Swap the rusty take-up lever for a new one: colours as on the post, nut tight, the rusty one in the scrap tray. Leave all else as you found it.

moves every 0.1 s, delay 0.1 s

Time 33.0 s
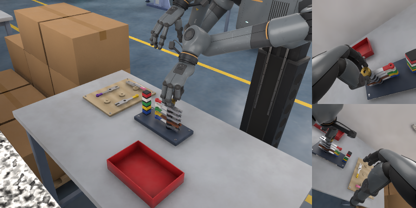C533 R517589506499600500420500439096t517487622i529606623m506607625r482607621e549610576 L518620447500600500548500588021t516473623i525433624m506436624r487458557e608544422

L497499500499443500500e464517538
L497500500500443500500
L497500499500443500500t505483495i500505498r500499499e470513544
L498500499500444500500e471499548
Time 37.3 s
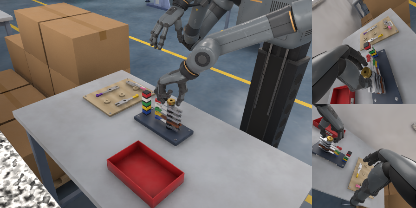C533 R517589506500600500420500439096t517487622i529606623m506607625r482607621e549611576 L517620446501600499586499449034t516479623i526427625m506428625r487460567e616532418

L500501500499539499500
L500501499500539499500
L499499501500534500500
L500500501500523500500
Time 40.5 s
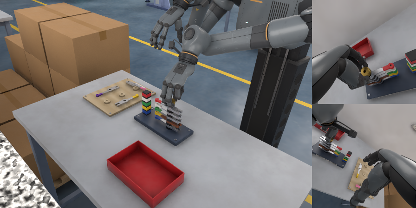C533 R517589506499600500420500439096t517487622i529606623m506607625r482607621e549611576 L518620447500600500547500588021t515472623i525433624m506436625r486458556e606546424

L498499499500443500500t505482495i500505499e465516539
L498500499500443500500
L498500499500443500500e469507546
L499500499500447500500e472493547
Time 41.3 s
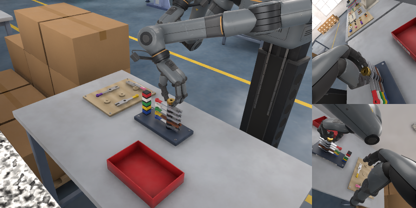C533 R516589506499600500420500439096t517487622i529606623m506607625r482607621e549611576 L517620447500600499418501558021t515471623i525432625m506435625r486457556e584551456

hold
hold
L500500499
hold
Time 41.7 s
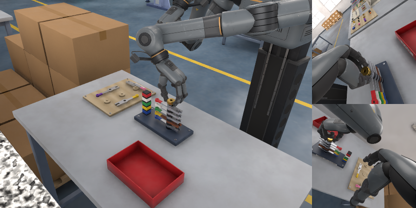C533 R517589506499600500420500439096t517487622i529606623m506607625r482607621e549611576 L517620447501600499416501554021t516471623i525432624m506435625r486457556e583552458

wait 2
Lt502488497i500505499m500506498
L499499497501501500500t501497499i500502499m500502499
L499499497501502500500t500501500i500499500m500499500
L499500497500504500500t500501500i500499500m500499500
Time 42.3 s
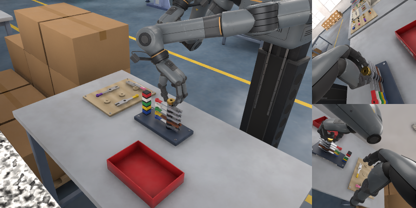C533 R517589506500600500420500439096t517487622i529606623m506607625r482607621e549611576 L517620447501600499416501555022t516472623i526431624m506435625r486457556e583552457

L500500498500513500500t500501500i500498500m500499500
L500500500501524500500t501502500i500497500m500498500
L500500500501539499500t501505500i500496500m500494499r500501502
Re500500499 L501501500501551499500t500505500r500501505e519478462
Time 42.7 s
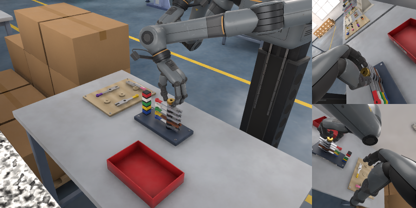C533 R516589506500600500420500439096t517487622i529606623m506607625r482607621e549611576 L517619447500600499429501570027t517474623i526429624m506431625r486457556e585550451

Re498498503 L502500501500556499500i500500501m500497499r500500506
L503500501500556499500t500501500i500501500r500501506
L502500501500556499500i500501500m500501500r500501505
L501501501501556499500r500501504e533484467
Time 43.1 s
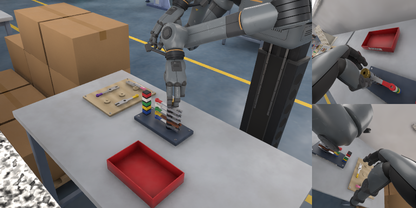C533 R516589506500600500420500439096t517487622i529606623m506607625r482607621e549610577 L517619446500600499500501600035t517479623i526427625m506427624r487458562e595540435

L501500500501556500500
L502500500501556500500e536488473
L502500500501556500500
L501500500501555500500e528491484
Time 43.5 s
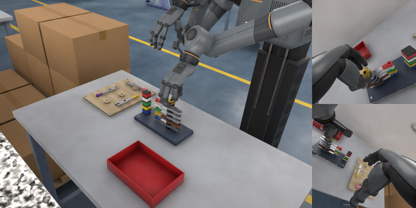C533 R516589506500600500420500439096t517487622i529606623m506607625r482607621e549610577 L517620446501600499575500566034t517479623i526428624m506428624r487459566e610534422

L500500499500549500500
L498499499500543500500
L498499500501537500500e492471513
L497498499501529500500e485469519
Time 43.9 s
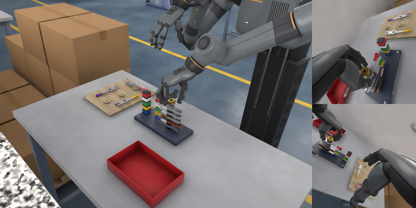C533 R517589506500600500420500439096t517487622i529606623m506607625r482607621e549610577 L518620446501600499600499491034t517479623i526428624m506428624r487459566e616525420

L497497497500521501500e491485511
L499499499499518501500
L501501500499518500500e509530485
L501501499500518499500e511539483
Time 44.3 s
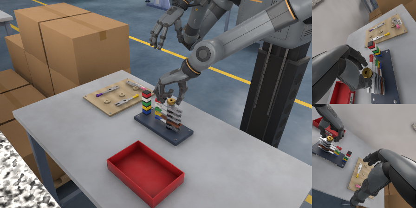C533 R516589506500600500420500439096t517487622i529606623m506607625r482607621e549611577 L517619446500600499591500459034t517479623i526428624m506428624r487459566e615527420

L501501498500519499500e508541487
L500501499499528499500e501550493
L500501500499537499500e493551502
L500500499500539499500
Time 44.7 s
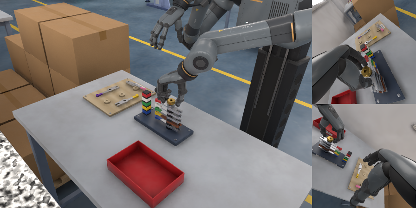C533 R517589506499600500420500439096t517487622i529606623m506607625r482607621e549610577 L517620446501600499575499434034t517479623i526428624m506428624r487459566e617542416

L500500499500535500500
L500500501500526500500
L500500501500513500500
hold
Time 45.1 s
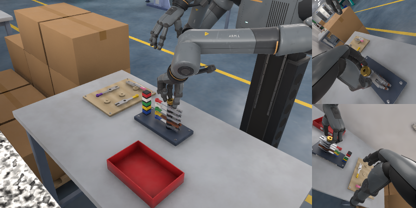C533 R516589506500600500420500439096t517487622i529606623m506607625r482607621e549610577 L517620446500600500535500406034t517479623i526428625m506428624r487459566e609553422

hold
hold
L500499500t500496500i500504500m500504500
L500499500499499500500t500495500
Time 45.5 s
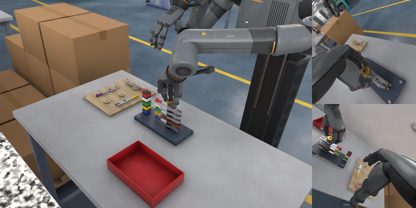C533 R517589506499600500420500439096t517487622i529606623m506607625r482607621e549610577 L517620446500600500532500405034t517479623i526428625m506428624r487459566e608553423

Li500505500m500505500
L500500499500498500500t500496500i500499500m500505500
L500500499t500496500i500499500m500502500
L500500499500496500500m500499500
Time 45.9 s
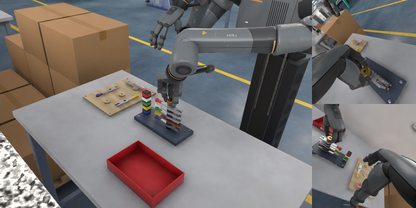C533 R516589506500600500420500439096t517487622i529606623m506607625r482607621e549610577 L517619446500600499534499406025t517473624i526430625m506433625r487459566e609553422

L500500500500487500500t500501500i500501500m500501500
L501500500500477500500t500495498i500505499m500505498r500500499e517489487
L501500500500469501500t501490497i499507499m500507498r500500497
L501499500500464501500t501491498e521476486
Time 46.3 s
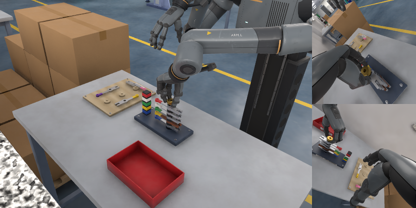C533 R516589506500600500420500439096t517487622i529606623m506607625r482607621e549610577 L517620446501600499551499414024t517472623i526429625m506433625r487459566e613551419

Re500501498 L500498500500463501500t501491498r500500497e515466492
L500498500501466501500t501489497i499507498m500506498r500500497
L500498500501470501500t501487496m500507497e503469502
L500498501501473501500t502485496i499508498r500500497
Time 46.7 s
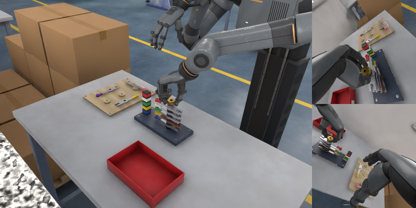C533 R516589506500600500420500439096t517487622i529606623m506607625r482607621e548611576 L518620446501600499590499456022t517471623i526431625m506435624r487459562e619536416

L500499501500472501500t501489497i500506499m500505498
L500499501500467500500t501490498i500505499m500504499r500499497
L500499501501461501500t502488497i500506498m500505498
L500499501500456501500t502486496i499508498m500507497r500499498e494516501
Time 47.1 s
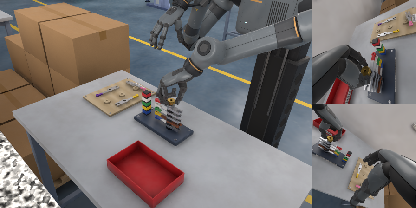C533 R516589506500600500420500439096t517487622i529606623m506607625r482607621e548611576 L518620446501600499600499500022t516471623i526431625m506435624r487459558e621539415

L499499501500450501500t503485495r500499498
L498499501500446501500e472511515
L498499501500444501500m500505499
L497499501500443500500e461512528
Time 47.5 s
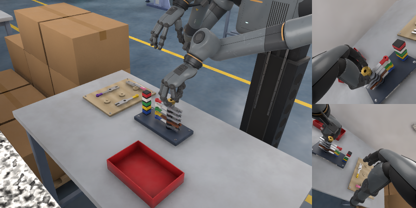C533 R517589506499600500420500439096t517487622i529606623m506607625r482607621e548611576 L518620446500600500579500561021t516471623i525432624m506436623r486458556e614543418

L497499501500443500500
L497499500500444500500e464513535
L497500500500444500500
L497499499500443500500
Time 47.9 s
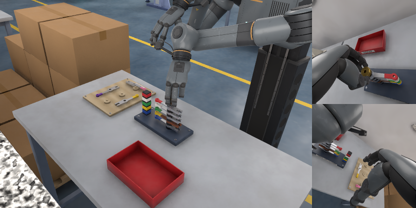C533 R517589506499600500420500439096t517487622i529606623m506607625r482607621e549610577 L518619447500600500508500600021t515472623i525433624m506437624r486458556e599549431

L497500499500443500500t506483496i500505499e471508545
L498500498500448500500e473491546
L498499498500458501500e478490541
L498499498500471501500
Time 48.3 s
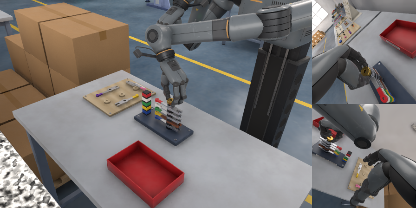C533 R517589506499600500420500440096t517487622i529606623m506607625r482607621e548611577 L518620447501600499433501574021t515471623i525432624m506436624r486458556e586551449

L498499497500486501500
Lt505485496i499508498
hold
L499500497
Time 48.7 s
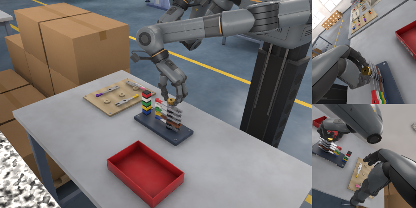C533 R517589506499600500420500439096t517487622i529606623m506607625r482607621e549611577 L517619448501600499416501554021t516471623i526431625m506436624r486458556e583552457

hold
hold
L500500499500500500500
hold
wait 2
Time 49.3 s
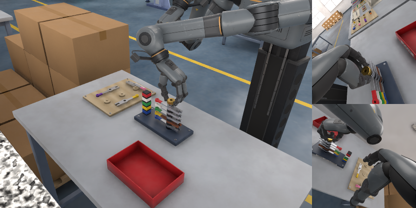C533 R516589506500600500420500439096t517487622i529606623m506607625r482607621e549611576 L517619448501600498416502554021t517471623i526431625m506436624r486458556e583552457

L500500499500500500500
hold
L500500499
hold
L500500500500500500500
hold
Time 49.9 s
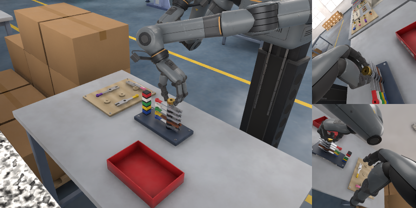C533 R516589506500600500420500439096t517487622i529606623m506607625r482607621e548611576 L517619448501600497416503554021t517471623i526431625m506436624r486458556e583552457

hold
hold
L500500497502501501500t503487496i499507498m500504498
L499499496t501494498i500503499m500502499
L499499496501501500500t500501500i500499500m500499500
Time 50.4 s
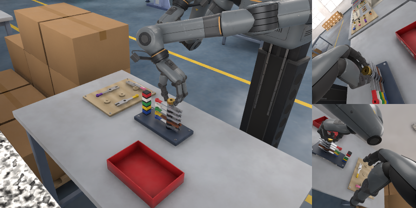C533 R516589506500600500420500439096t517487622i529606623m506607625r482607621e548611576 L517619448501600498416502555021t518471623i526431625m506436624r486458556e583552457

L499500496501503500500
L499500497500513500500t501501500i500498500m500498500
L499500498500525500500t501501500i500498500m500498500
L499500498500539500500t501503500i500496500m500497500
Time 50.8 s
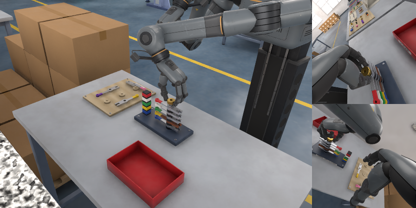C533 R516589506500600500420500439096t517487622i529606623m506607625r482607621e549611577 L517619447501600499422501562025t517473623i526429625m506434624r486458556e584551454

L500500500500551500500t500506500m500494500r500501505e521477461
L501499501500556500500i500499500m500494500r500503506
L502500501500556499500t499503500i500502500m500497500r500502507
L502500500500556499500r500501506e530479466
